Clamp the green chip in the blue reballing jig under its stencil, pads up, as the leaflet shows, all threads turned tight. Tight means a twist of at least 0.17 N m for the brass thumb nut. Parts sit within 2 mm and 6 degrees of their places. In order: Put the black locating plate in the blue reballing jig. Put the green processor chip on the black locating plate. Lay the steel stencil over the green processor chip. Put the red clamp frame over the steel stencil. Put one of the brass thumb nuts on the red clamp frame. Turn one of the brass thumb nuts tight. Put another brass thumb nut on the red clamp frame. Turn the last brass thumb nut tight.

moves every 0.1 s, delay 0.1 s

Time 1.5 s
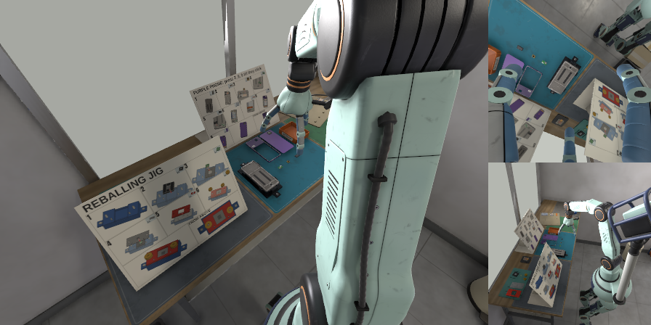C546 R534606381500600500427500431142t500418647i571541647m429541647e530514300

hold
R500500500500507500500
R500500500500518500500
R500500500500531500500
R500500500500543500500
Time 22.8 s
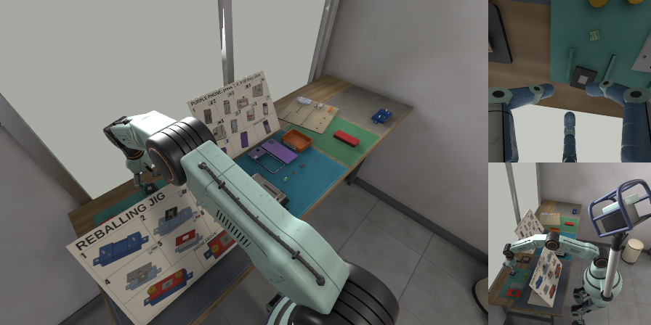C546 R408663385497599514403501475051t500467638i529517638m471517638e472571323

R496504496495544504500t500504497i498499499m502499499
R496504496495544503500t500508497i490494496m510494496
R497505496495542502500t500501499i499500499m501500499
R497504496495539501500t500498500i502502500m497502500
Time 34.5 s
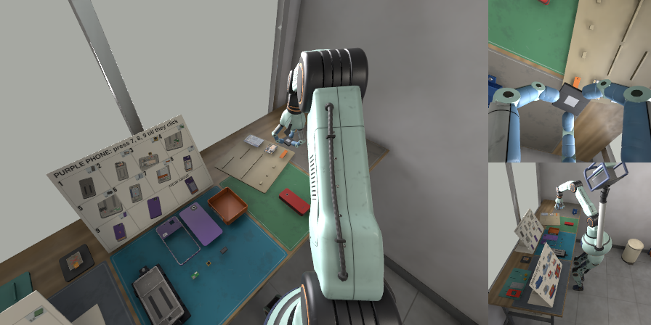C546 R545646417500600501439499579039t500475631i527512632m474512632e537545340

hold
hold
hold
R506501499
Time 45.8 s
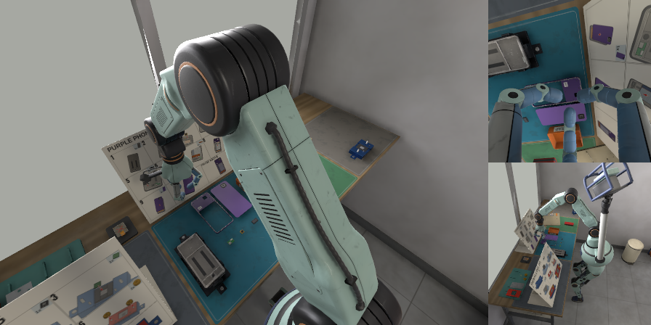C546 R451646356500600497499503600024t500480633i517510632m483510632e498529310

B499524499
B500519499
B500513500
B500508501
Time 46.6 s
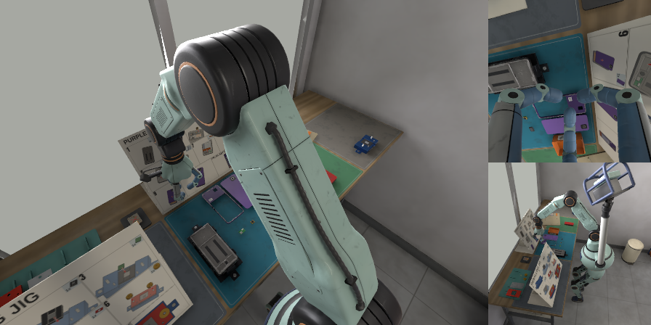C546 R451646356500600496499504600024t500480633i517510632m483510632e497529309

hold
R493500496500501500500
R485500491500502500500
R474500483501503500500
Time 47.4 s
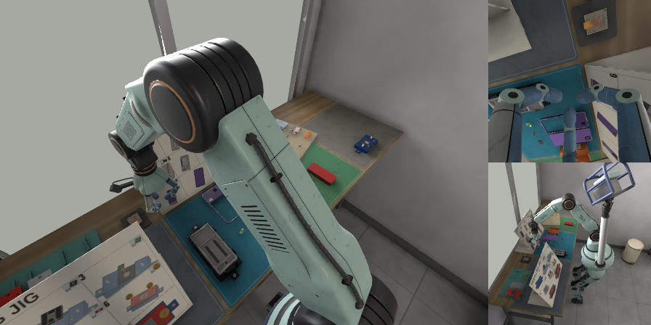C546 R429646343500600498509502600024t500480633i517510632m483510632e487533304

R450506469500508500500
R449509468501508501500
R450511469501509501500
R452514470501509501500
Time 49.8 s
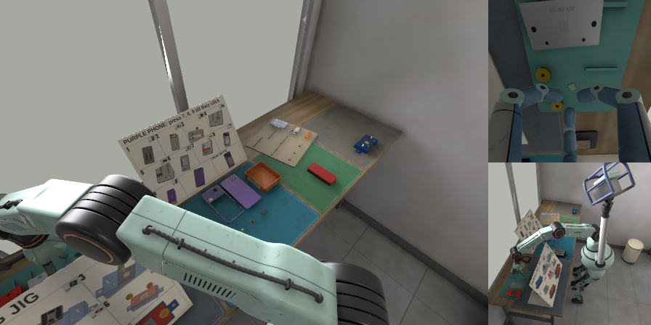C546 R373665308500600501475499597024t500480633i517510632m483510632e452573289

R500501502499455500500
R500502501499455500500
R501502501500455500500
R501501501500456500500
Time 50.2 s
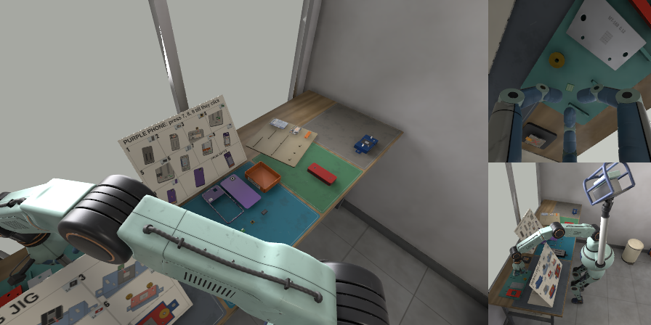C546 R373666309500600500419500559024t500480633i517510632m483510632e452574290

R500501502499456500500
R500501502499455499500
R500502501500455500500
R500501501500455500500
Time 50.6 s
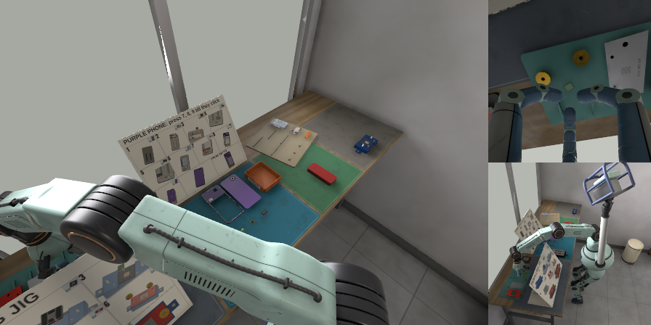C546 R373666310501600499400501496024t500480633i517510632m483510632e452574290

R501501501499456500500
R500501502499456500500
R500501502499459500500
R500501501499464500500
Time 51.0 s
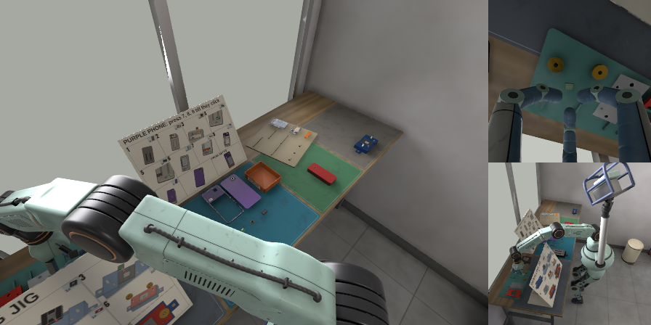C546 R374667310501600499424500435024t500480633i517510632m483510632e452575291

R500501500500472500500
R500500500500482500500
R500500500500492500500
hold
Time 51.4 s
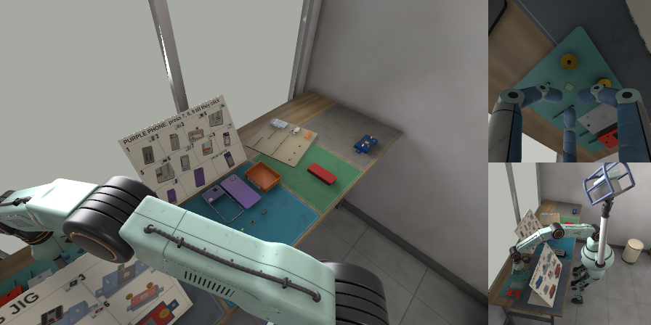C546 R374667311501600499452499412024t500480633i517510632m483510632e452575291

hold
R500504499
R500509499501500501500
R500514499
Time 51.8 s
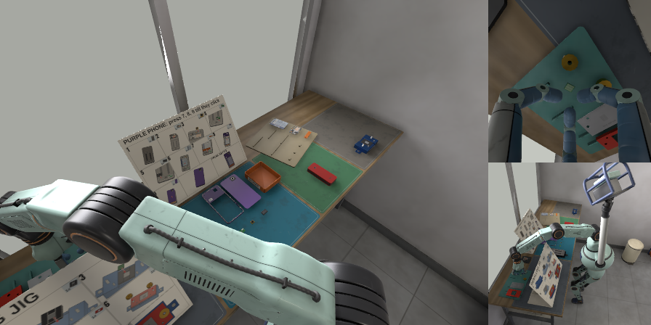C546 R374669310501600499452500412024t500480633i517510632m483510632e452576291

R500518499501500501500
R500517500501500501500
R500513500
R500508500
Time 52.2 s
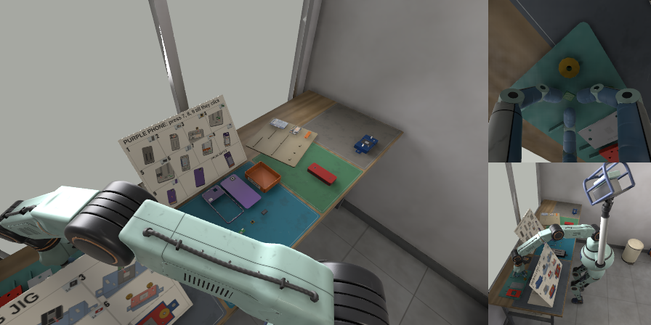C546 R374675310500600500452500412024t500480633i517510632m483510632e451578291

R500505500
hold
hold
Rt500506499i496497500m504497500
hold
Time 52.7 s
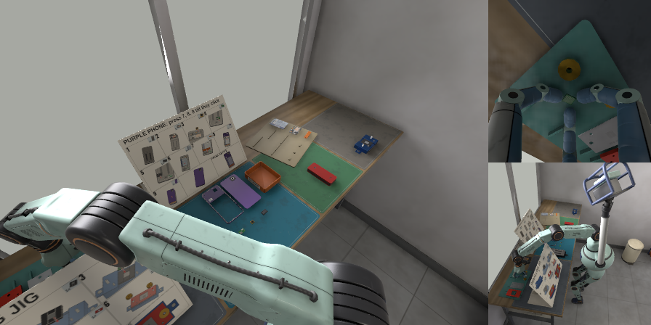C546 R373677310499600501452500412024t500480633i517510632m483510632e451579291

Rt500505500
Rt500504500i496498500m504498500
Ri496498500m504498500
Rt500504500i496498500m504498500
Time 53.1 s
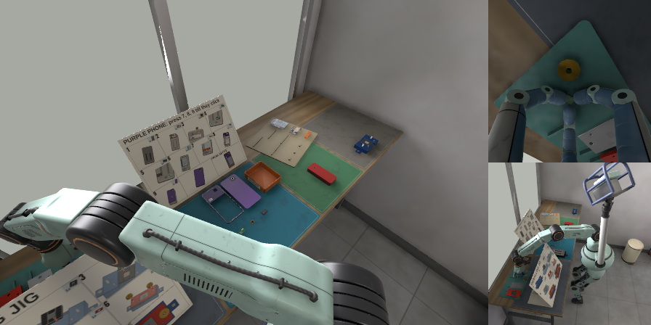C546 R373677310499600501452500412013t500487633i513508633m487507633e451579291

Rt500501499i497498498m503498498
Rt500503497i494496495m506496495
Rt500506494i491495492m509495492
Rt500506495i491495493m509495493
hold
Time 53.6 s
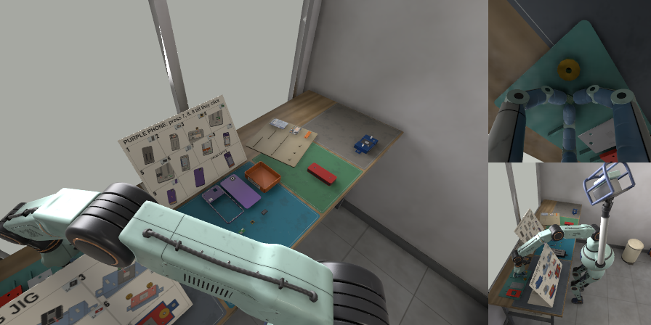C546 R373677310499600500452500412013t500486632i513507632m487507632e451579291

R500499500
R500496500t500506496
R500491500
R500486500
R500482500
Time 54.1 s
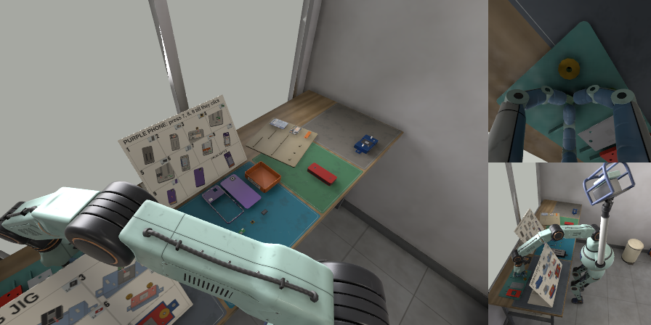C546 R374675310500600501452500412013t500486632i513507632m487507632e451577291

R500482500
R501486500501501500500
R500491500
R500496500500500500500
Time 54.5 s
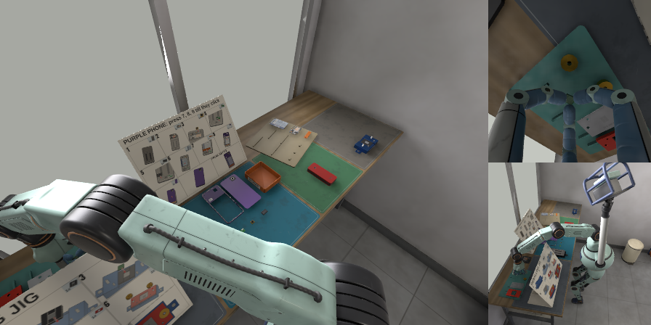C546 R374668310499600501452501412013t500486632i513507632m487507632e452573290

hold
R500500500
hold
R502499501
R507496504500501500500
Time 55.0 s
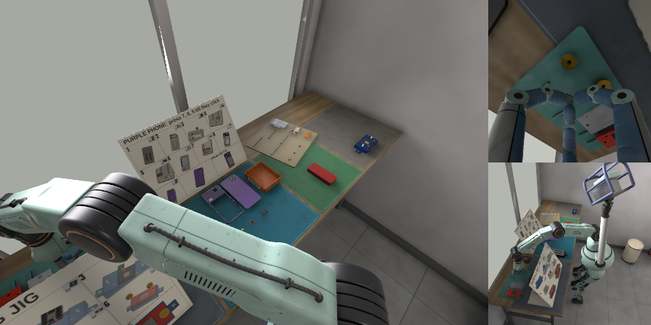C546 R374667310499600501452501412013t500486632i513507632m487507632e453572290

R516491510500503500500
R525485515500505500500
R532481519500506500500
R537478523500507500500
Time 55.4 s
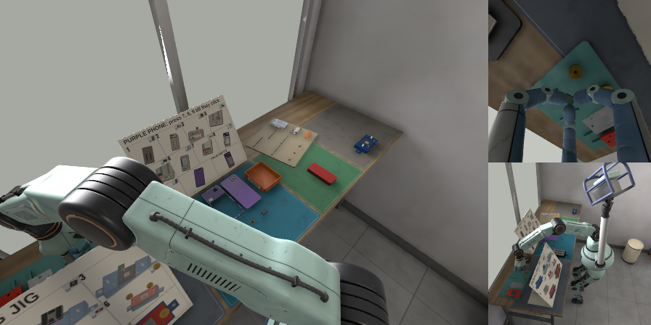C546 R380663314499600501448501414013t500486632i513507632m487507632e457564292

R540477524500507499500
R541478524500508499500
R542481525500509499500
R542483526500509499500
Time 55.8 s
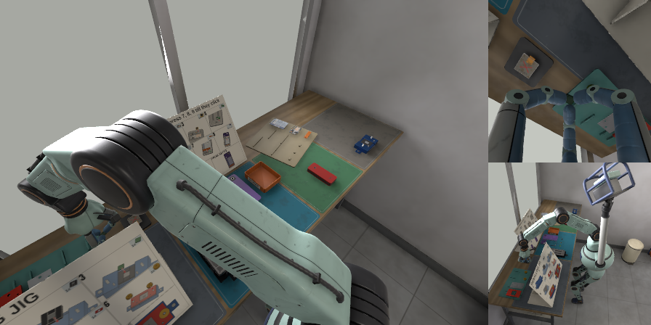C546 R397654324499600502439501421013t500486632i513507632m487507632e468548297

R542486526500509499500
R543489526500509499500
R545492527500510499500
R544494526500511499500
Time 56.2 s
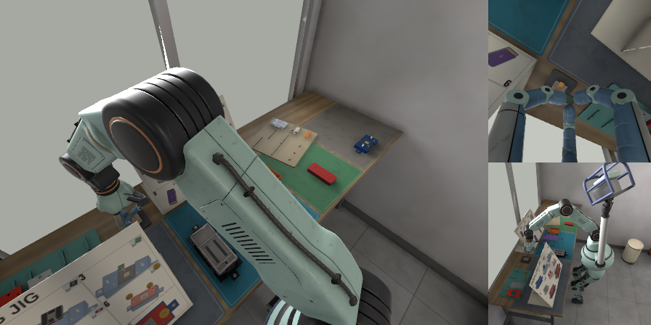C546 R416648336499600502429501430013t500486632i513507632m487507632e480537301

R544496526500511500500
R545498527500511500500
R544500526500511499500
R539500523500511499500
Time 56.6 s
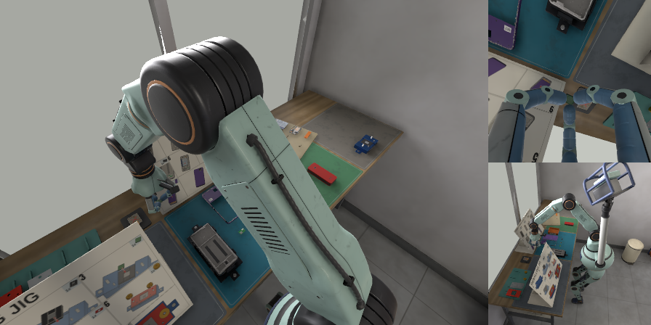C546 R436646347499600502418500443013t500486632i513507632m487507632e490531305

R530500519500509499500
R520500513500506499500
R511500507
R504500502
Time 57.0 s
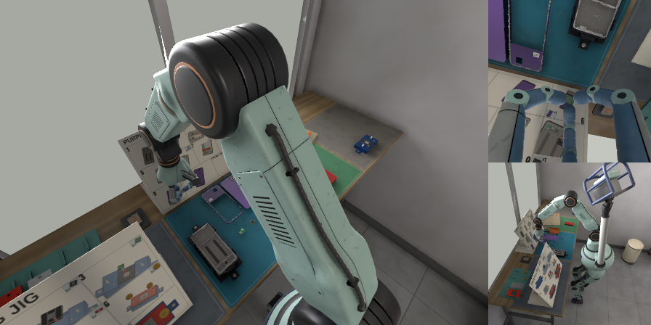C546 R449646356500600501411500454013t500486632i513507632m487507632e496529307

R501500500
R500500500
hold
B500498500
B500495500
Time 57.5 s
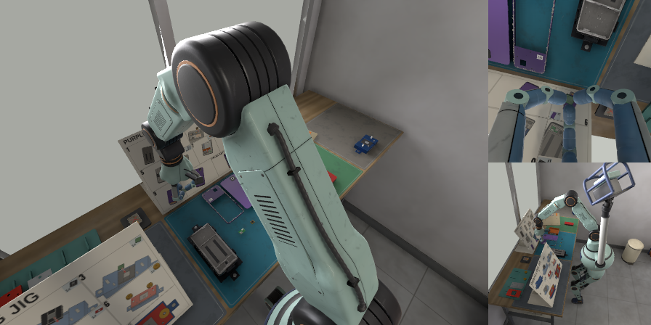C546 R450646356500600501411501455013t500486632i513507632m487507632e497528308

B500489500
B499484500
B499478500
B499474500
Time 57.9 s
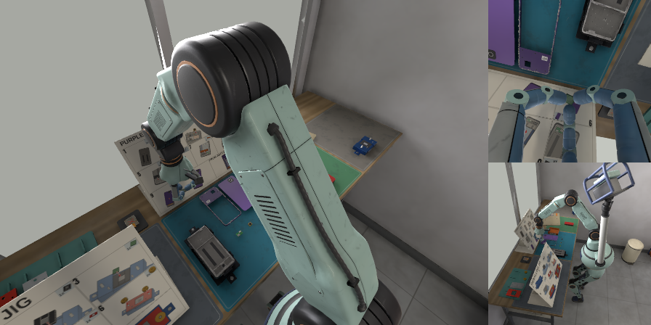C546 R451646356500600501411501455013t500486632i513507632m487507632e497528308

B499471500
B499468500
B499466499
B499464499
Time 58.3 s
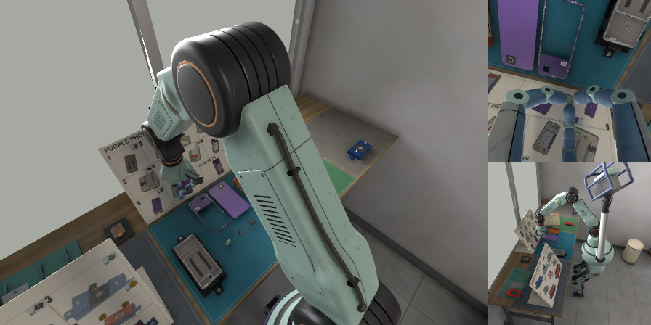C546 R450646356500600501411501455013t500486632i513507632m487507632e498528309

B498464500
B498465500
B499467500
B499468500
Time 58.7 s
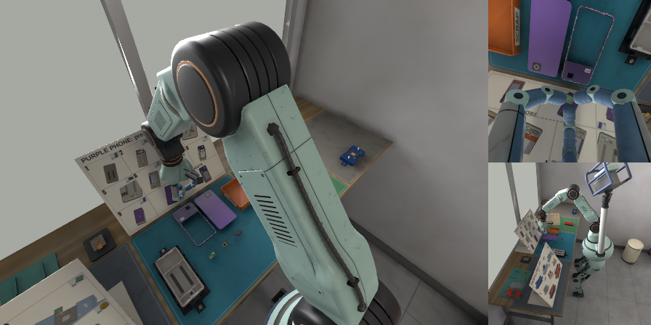C546 R450646356500600501411501455013t500486632i513507632m487507632e496529307

B499471500
B499475500
B499481500
B500486500
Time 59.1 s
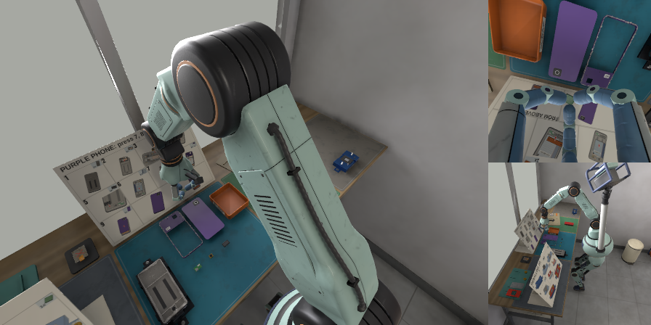C546 R450646356500600501411501455013t500486632i513507632m487507632e496529307

B500491500
hold
hold
hold
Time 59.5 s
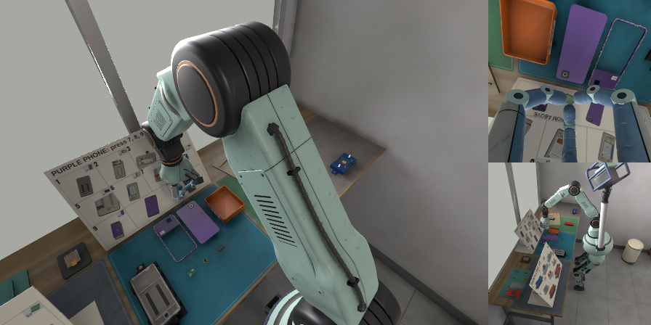C546 R450646356500600501411501455013t500486632i513507632m487507632e496529307

R507500503500502500500
R517501507500504500500
R531501512500508500500
R543501516500511500500
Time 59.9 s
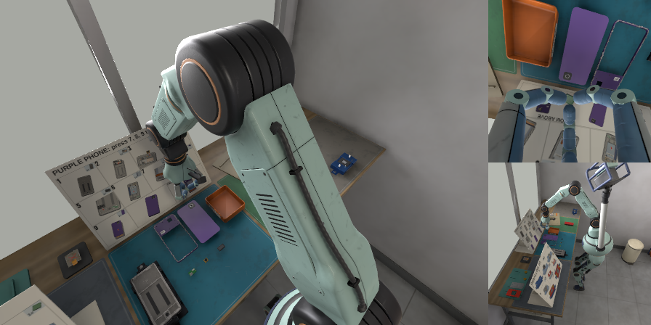C546 R454646358500600501410501457013t500486632i513507632m487507632e498528308

R552501519500513500500
R559502522500515500500
R560502523500516499500
R560502522500517499500
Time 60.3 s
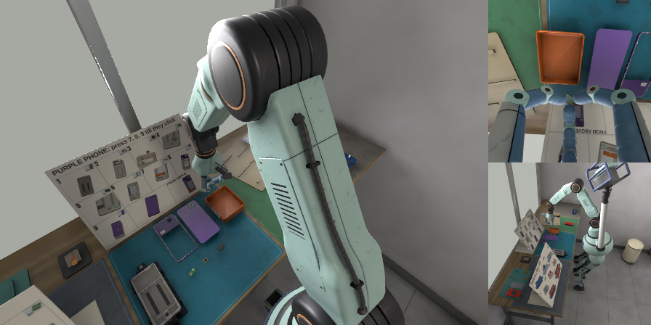C546 R476647366500600501403500475013t500486632i513507632m487507632e507525311

R560502522500517499500
R560503522500517499500
R561503523500517499500
R559502523501516499500
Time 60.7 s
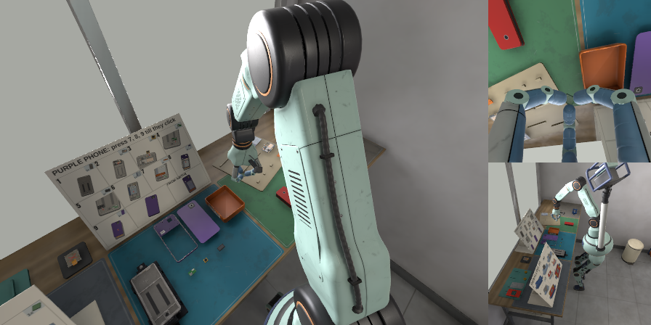C546 R502648376500600501400500501013t500486632i513507632m487507632e517525316

R561502523501516499500
R561503523500516499500
R561503523500516499500
R561502523501515499500
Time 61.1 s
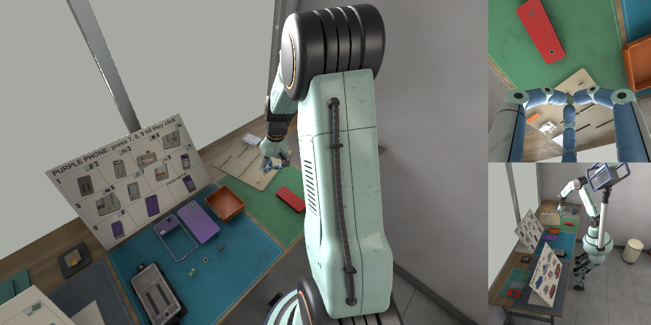C546 R528649386500600501403500525013t500486632i513507632m487507632e527527322

R560502523501514499500
R560502523501514499500
R560504523500514499500
R559505523500513499500
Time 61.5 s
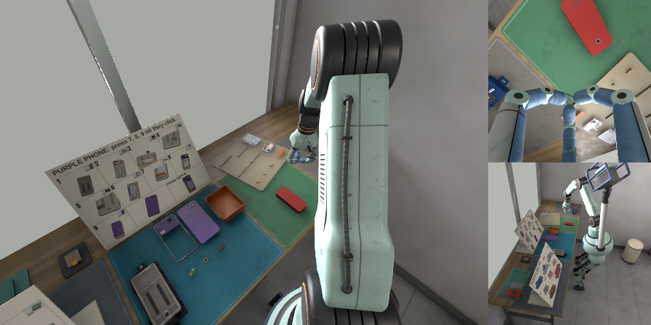C546 R555650396501600501411500546013t500486632i513507632m487507632e540533330

R558509522501511499500
R559514522501511499500
R558519522501511499500
R555522521501510499500
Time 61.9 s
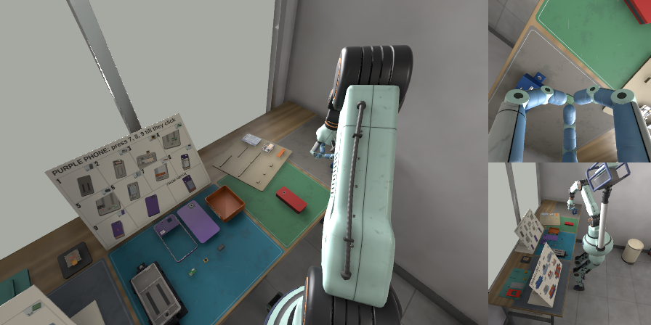C546 R581654406501600500421501562013t500486632i513507632m487507632e554544338

R551522519501509499500
R543519517501507499500
R531514512501505499500
R519509508
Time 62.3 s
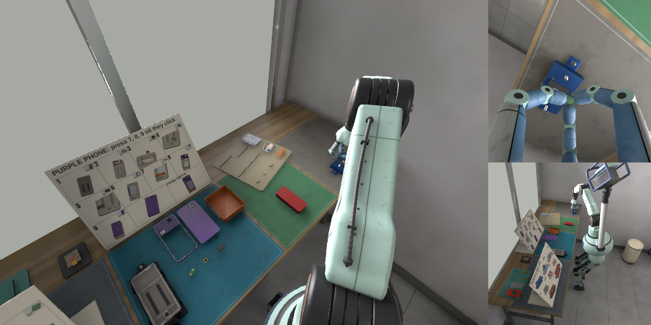C546 R603663414501600500430501572013t500486632i513507632m487507632e567561345

R508504504
R502502501500501500500
hold
hold
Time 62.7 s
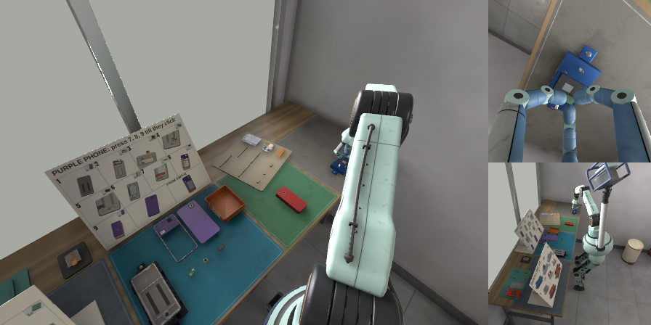C546 R608665416502600500432501574013t500486632i513507632m487507632e570567346

R500503500
R501508501
R501513501
R502517500
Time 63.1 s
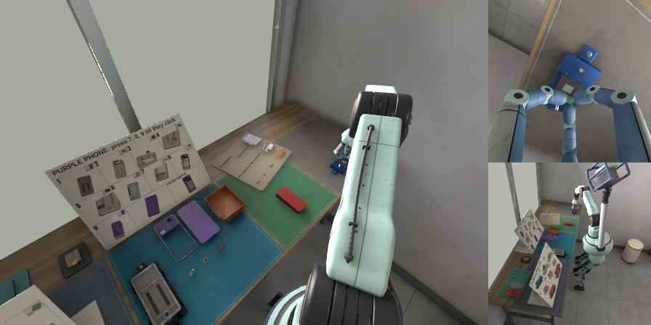C546 R609667416502600501433501574013t500486632i513507632m487507632e571569347

R502515500500500501500
R501511500m510495492
R500506500
R500503500
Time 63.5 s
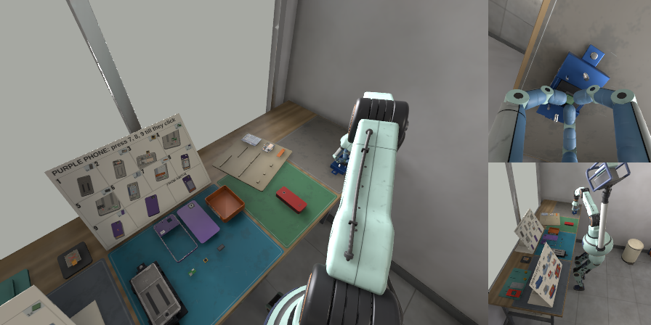C546 R609673416501600500433500574013t500486632i513507632m487507632e572572347

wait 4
Rt500503498i495498497m505497496
Rt500501500i499500500m501500500
Rt500498500i502501500m498501500
Rt500495500i504502500m496502500
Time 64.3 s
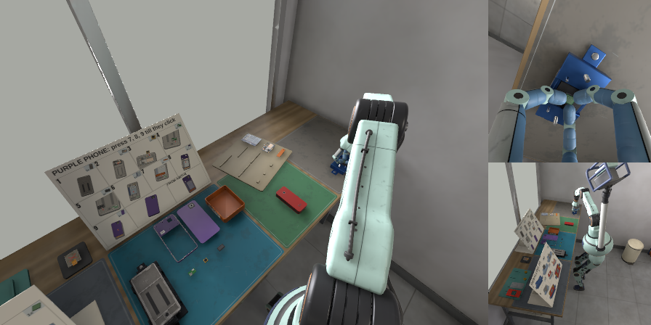C546 R609673416501600500433500574013t500486633i513507632m487507632e572573347

Ri505503500m496503500
Rt500496500m497502500
hold
hold
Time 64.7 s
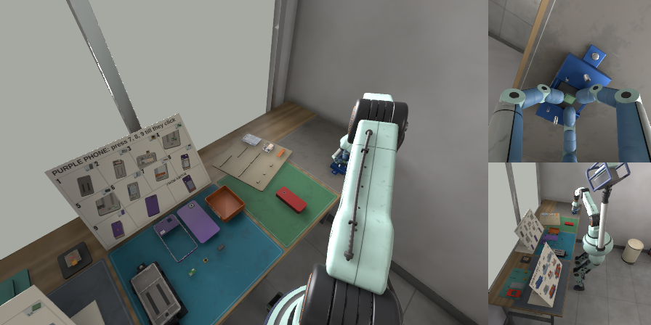C546 R609673416501600500433500574022t500482632i517509632m484509632e572573347

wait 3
R500499500
R500496500
R500492500t500499500
R500487500i499500500
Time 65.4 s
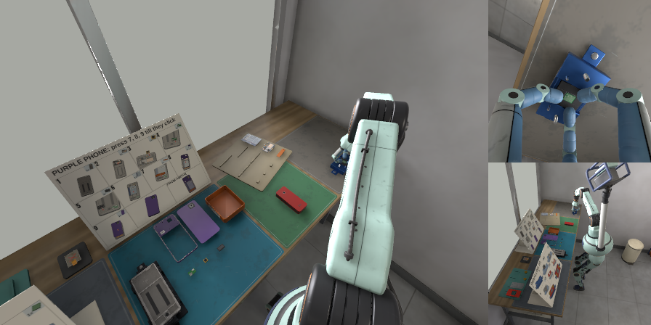C546 R609672416501600500433500574023t500481632i518510632m483510632e572572347

R500482500
R500481500
R500482500
R500486500
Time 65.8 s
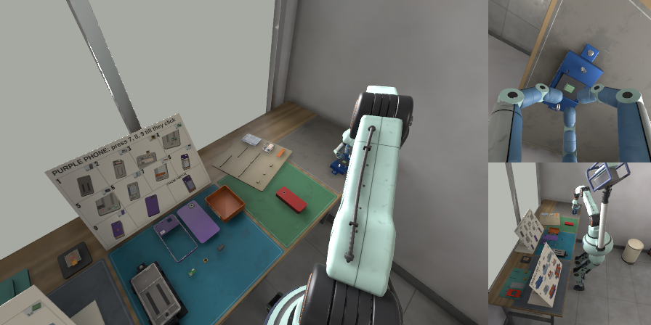C546 R609665416501600501433500574024t500480632i517510632m483510632e571568346

hold
hold
hold
hold
R492497499t500494500i505503500m494503500
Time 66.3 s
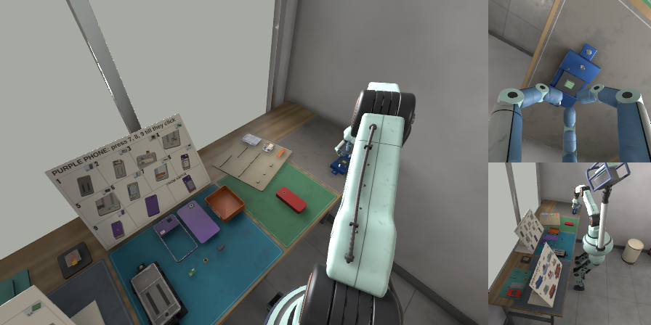C546 R609662416501600500433500574024t500480632i517510632m483510632e571566345

R483494498t500486503i516509507m484509507
R470490495500501500500t500484508i517510510m483510510
R457486493500502500500t500487508
R448483492m494504504
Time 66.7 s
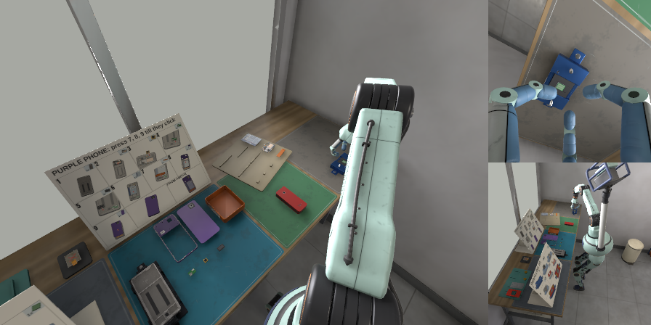C546 R599659415501600501433500575054t500466638i531518640m469518640e563557344

R445482491500501500500t500496503i502501501
R441484490t500498501
R442487490499501501500t500499500
R441491491t500500499
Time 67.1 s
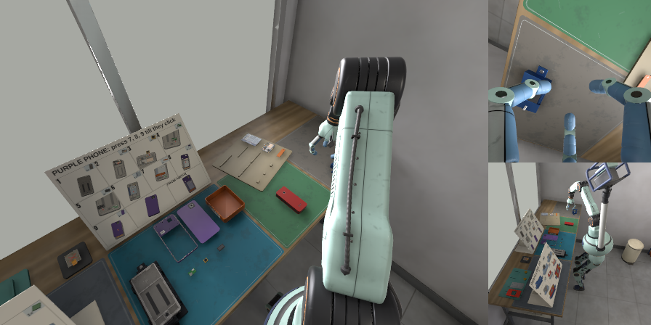C546 R578653411502600501434500575063t500461642i534520642m466520642e552547340

R439493491t500499500
R439495491499499500500
R440496490
R439497490500498501500
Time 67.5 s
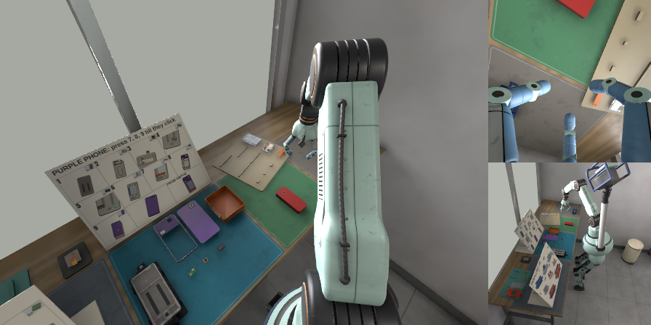C546 R552650407502600501435501576064t500460642i535520642m466520642e539539336

R440497491
R439496491500498501500
R440497490
R439497490500498500500
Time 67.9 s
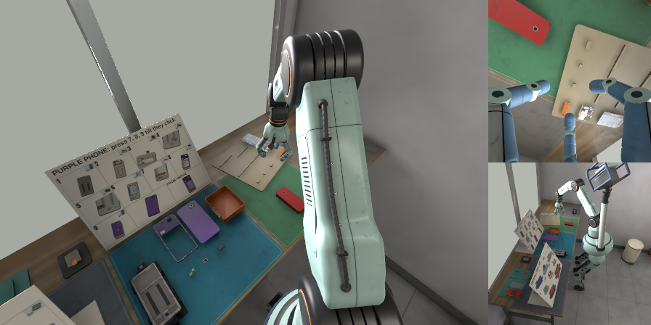C546 R526648403501600501433500574064t500460642i535520642m466520642e527536331

R441497490499498500500
R444497491499498501500
R450497492
R464498494500499501500
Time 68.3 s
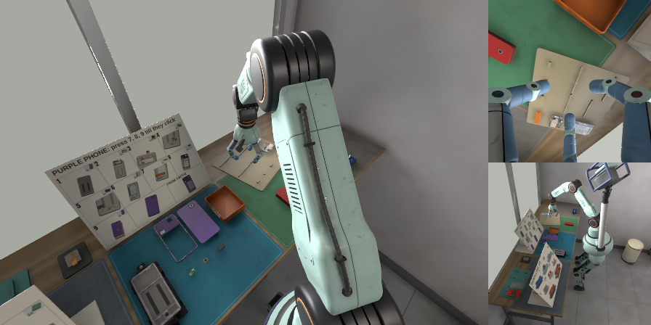C546 R500647398502600500431501572064t500460642i535520642m466520642e516536328

R477499497
R489500499
hold
hold
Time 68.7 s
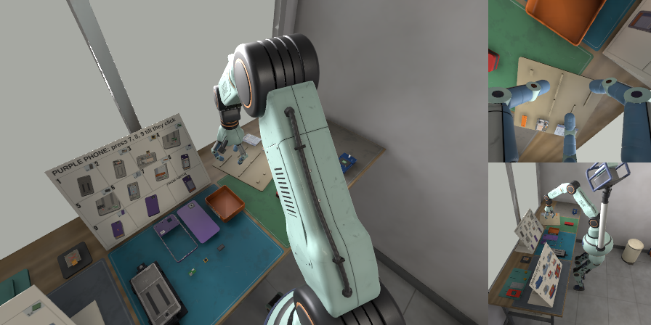C546 R489646396501600500430501572064t500460642i535520642m466520642e511537327

hold
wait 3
R501500500
hold
hold
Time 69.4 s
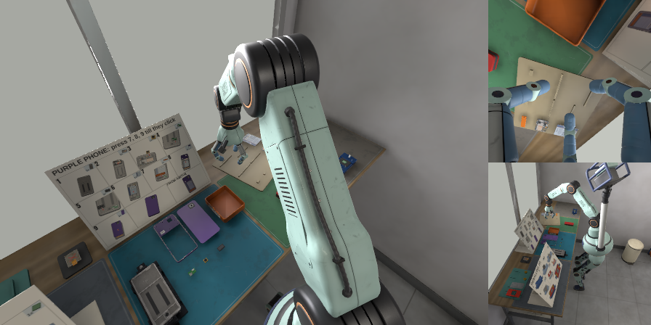C546 R489646396501600500430500572064t500460642i535520642m466520642e511537327

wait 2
B500503500
B500508500
B500514500
B499518500
